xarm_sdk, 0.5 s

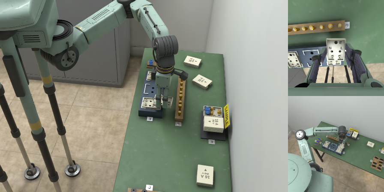R 620 -120 91, 1 -1 -100, -25 -97 0, 53. Base. Camera 502 -1036 993, 3 72 -70, 100 -4 1
arm.set_servo_cartesian([620.0, -120.5, 91.3, 179.8, -0.6, -14.7])
arm.set_gripper_position(378)
base.move(0.0, 0.0, 0.0)

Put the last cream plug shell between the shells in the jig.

arm.set_servo_cartesian([592.5, -21.6, 80.8, 180.1, 0.2, -10.5])
arm.set_gripper_position(343)
base.move(-0.2, 0.0, 0.0)
